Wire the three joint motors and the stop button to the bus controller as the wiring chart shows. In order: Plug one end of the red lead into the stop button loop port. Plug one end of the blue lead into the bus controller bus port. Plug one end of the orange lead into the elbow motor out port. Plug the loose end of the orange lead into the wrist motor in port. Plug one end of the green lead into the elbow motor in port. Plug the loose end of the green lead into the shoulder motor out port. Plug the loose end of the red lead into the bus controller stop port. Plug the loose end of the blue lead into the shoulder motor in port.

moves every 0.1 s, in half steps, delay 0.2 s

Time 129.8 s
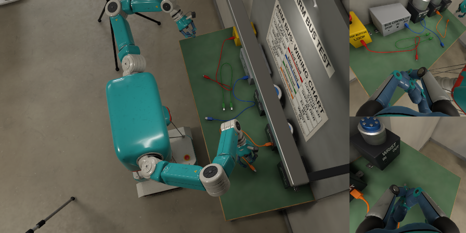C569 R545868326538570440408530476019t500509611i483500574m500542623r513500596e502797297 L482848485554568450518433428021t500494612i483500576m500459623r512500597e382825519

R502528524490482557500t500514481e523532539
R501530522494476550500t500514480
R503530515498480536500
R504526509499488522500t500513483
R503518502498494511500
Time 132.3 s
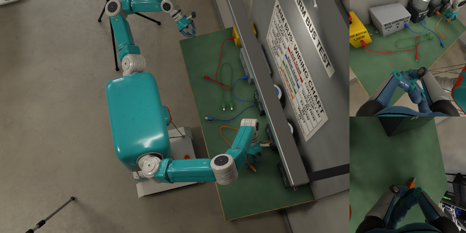C569 R550887328514577438414478454019t500509611i483500574m500542623r513500596e510811306 L482848485554568450518433428021t500494612i483500576m500459623r512500597e382824519

R500522500t500514480
hold
Rt500513483
hold
Rt500514482
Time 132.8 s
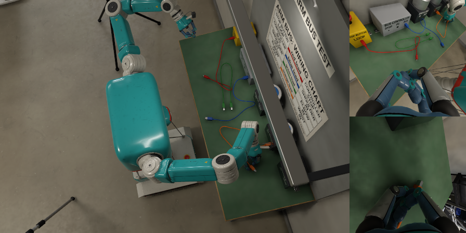C569 R550893327514577437414477454019t500509611i483500574m500542623r513500596e511814307 L482848485554568450518433428021t500494612i483500576m500459623r512500597e382825519

Rt500512485m500490501
Rt500514479m500494502
Rt500514480m500485497
Rt500514483m500485497
Rt500514483m500485496
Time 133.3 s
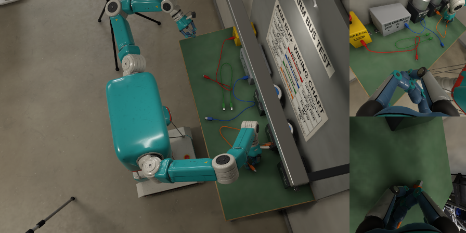C569 R550893327514577437414477454011t500509610i483500574m500534624r513500596e511814307 L482848485554568450518433428021t500494612i483500576m500459623r512500597e382825519

Rt500514482m500486495
Rt500514481m500486495
Rt500514480
hold
Rt500514482
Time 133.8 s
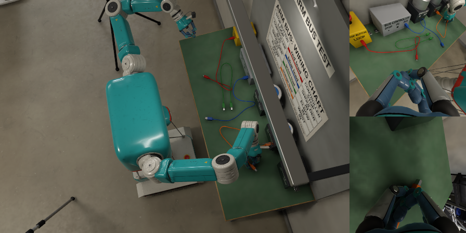C569 R550893327514577437414477454008t500508611i483500574m500529623r513500596e511814307 L482848485554568450518433428021t500494612i483500576m500459623r512500597e382825519

hold
R498498499
Rt500514481
hold
Rt500514483
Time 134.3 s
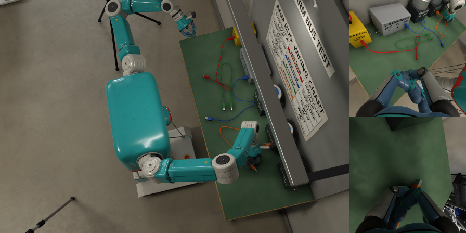C569 R550893327514577437414477454008t500508611i483500574m500530623r513500596e511814307 L482848485554568450518433428021t500494612i483500576m500459623r512500597e382825519

hold
R498494499t500514482
R497492498t500514481
R492484498t500515480
R489478496503500499500
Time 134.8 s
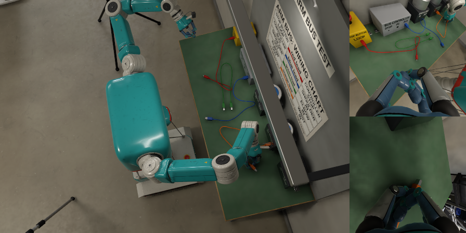C569 R550892327514577437414477454008t500508611i483500574m500529623r513500596e511813307 L482848485554568450518433428021t500494612i483500576m500459623r512500597e382825519

R489472496510498494500t500514482
R491468495520496486500
R499466495531496479500
R505466496541494473500t500514481
R510466494549492468500
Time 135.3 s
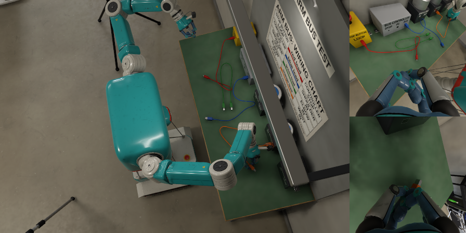C569 R548886326522583449414492450008t500508611i483500574m500530623r513500596e507807296 L482848485554568450518433428021t500494612i483500576m500459623r512500597e382825519

R511468493549490468500t500514483
R513470489549490468500e448498402
R517472487549488468500t500514482e444508405
R521476484549486468500t500514481
R526482483546484469500
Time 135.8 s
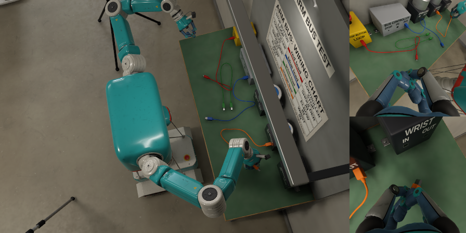C569 R553878325551586492424540450008t500508611i483500574m500530623r513500596e494805270 L482848485554568450518433428021t500494612i483500576m500459623r512500597e382825519

R532488481546482469500t500514483
R533494482544480468500
R531502483543474470500t500514482
R527506486540470470500t500514481
R521506487533470475500
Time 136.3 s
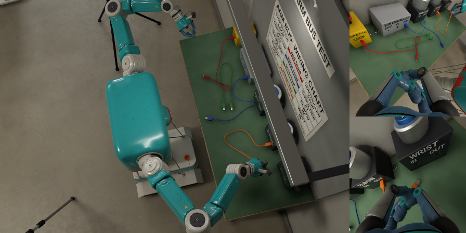C569 R562875322570562535449578464008t500508611i483500574m500530623r513500596e481815251 L482848485554568450518433428021t500494612i483500576m500459623r512500597e382824519

R512506491522472483500t500514483
R507506495517474487500
R506506494514472487500t500514482
R503510488513464489500t500514481e501544491
R499510486512454491500t500515480e508538498
